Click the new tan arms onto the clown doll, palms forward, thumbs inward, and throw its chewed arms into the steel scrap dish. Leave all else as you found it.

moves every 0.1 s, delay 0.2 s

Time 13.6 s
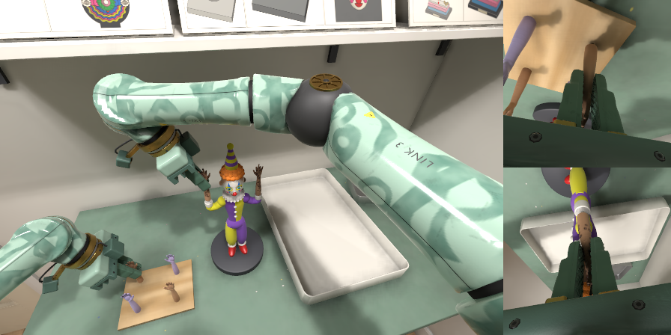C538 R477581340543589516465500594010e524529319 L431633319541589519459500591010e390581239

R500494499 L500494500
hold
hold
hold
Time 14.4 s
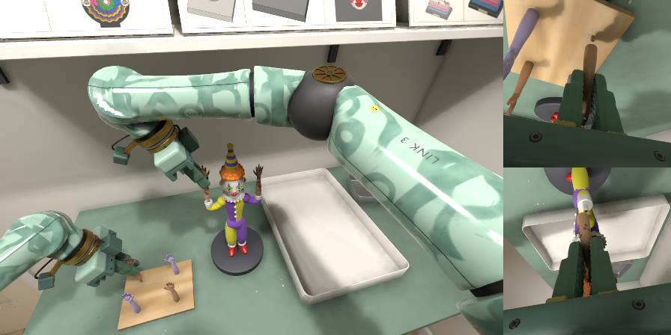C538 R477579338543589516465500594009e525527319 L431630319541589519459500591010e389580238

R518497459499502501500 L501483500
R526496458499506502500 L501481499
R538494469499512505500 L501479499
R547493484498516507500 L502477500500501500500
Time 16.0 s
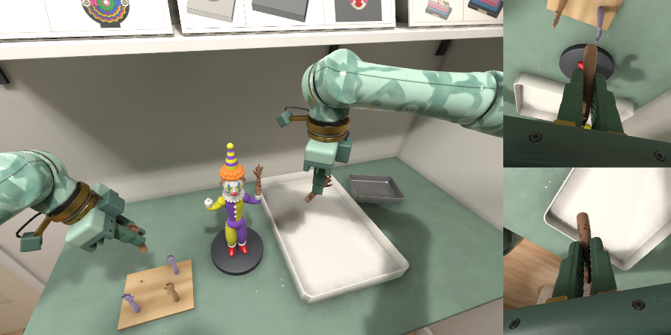C538 R539581337507600499545497589009e601530314 L446597318542589518462499593010e386565246

R536514538507519508500 L521480498500501500500
R537514538507519508500 L520481497
R537514539507519507500 L520481498500501499500
R537515539508519506500 L520481500
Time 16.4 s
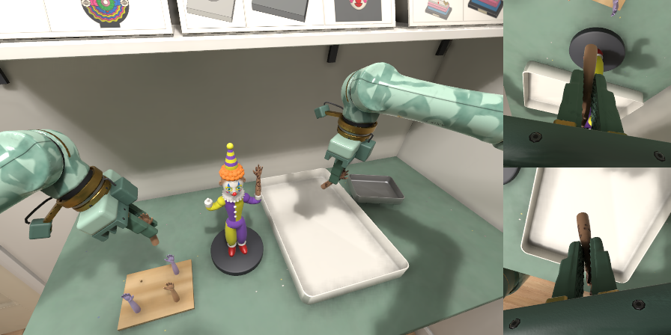C538 R556588354495600508571498571009e614538304 L455588317542589517463500593010e389559252

R537515539509519505500 L519483503500501500500
R537514539510519505500 L517485506
R538514539510519504500 L515488508
R538514539510519504500 L513491510
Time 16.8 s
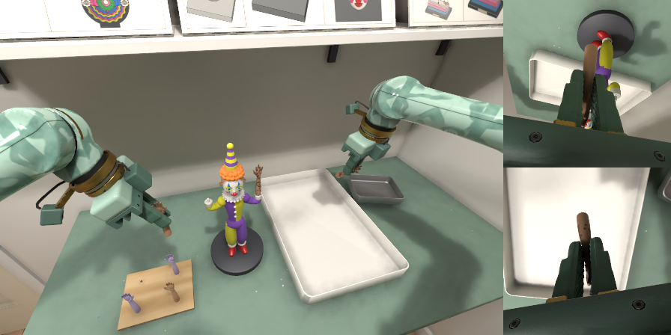C538 R572595370492598521587497549009e618541300 L463581318542589516465500594010e393554258

R538515539510520504500e499502502 L510493514
R538516538510520504500e498501502 L508495515
R538518536510520503500 L507497516
R539522534511520502500 L506498517501500500500
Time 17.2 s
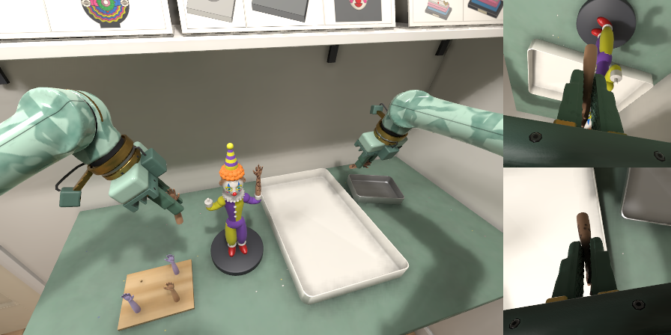C538 R586601384494594533597497525009e618543299 L467578323543589516465500594010e397552261

R539526531511520501500 L505499518
R539529527511520500500 L504499518
R537532523510519499500 L504500517
R535534519510519499500 L503500515
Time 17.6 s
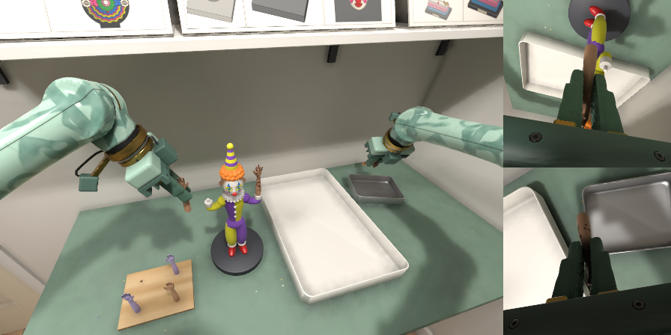C538 R603610397503588547600498497009e616545302 L470578330543589516465500594010e403551266

R530532515509517499500 L503500513
R525527512508514499500 L503499511
R518520509506510499500 L502499508
R512514506504507499500 L501499506
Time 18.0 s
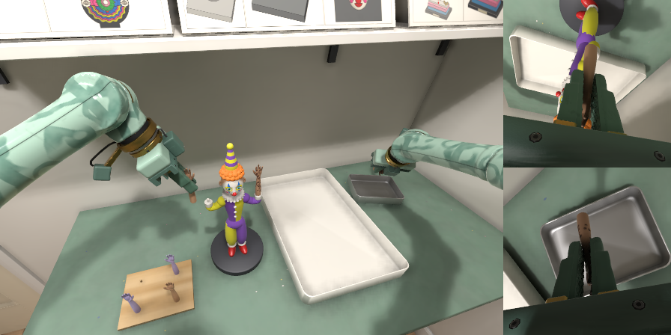C538 R619625405518581556595499470009e610553307 L471578337543589516465500594010e409550270

R505507503
hold
hold
hold
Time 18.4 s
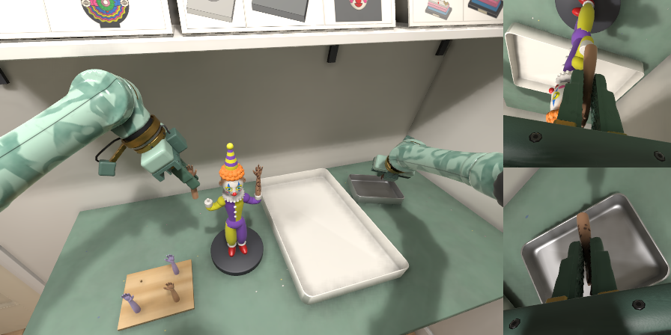C538 R622629406523579557593499464009e607555309 L472578338543589516465500594010e411549271

hold
hold
R499499500
hold
R499499500
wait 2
R501506498500501501500 L503499500
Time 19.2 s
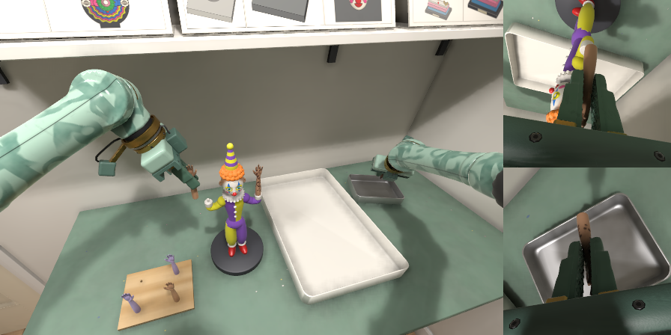C538 R622629406523579557593499464009e607555309 L472578338543589516465500594010e411549271

R502514497 L506499501
R502521497500501500500 L508500502
R503523496500501500500e491509505 L507500502
R503520496 L507501502
R502514497 L507502501
